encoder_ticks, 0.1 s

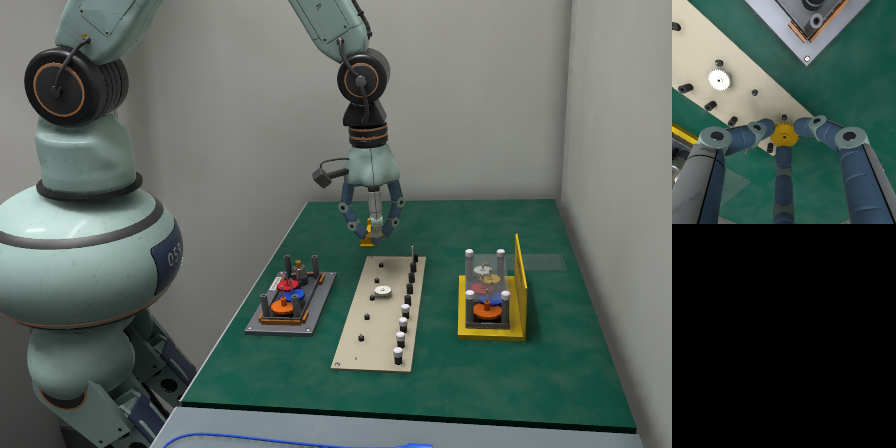R joints 6 31 115 2 27 -101, 427 -45 70, 0 0 -100, -7 100 0, 24, tips 0 -19 146, 18 10 146, -17 10 147. Torso joints 291. Base. Camera 426 -980 475, -6 92 -38, 100 3 -8
2114,2397,3360,2066,2356,896,24,0,-19,146,18,10,146,-17,10,147,291,0,0,2048

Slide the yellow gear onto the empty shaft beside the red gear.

2161,2342,3437,2077,2338,789,9,0,-15,145,12,6,143,-10,6,143,291,0,0,2048
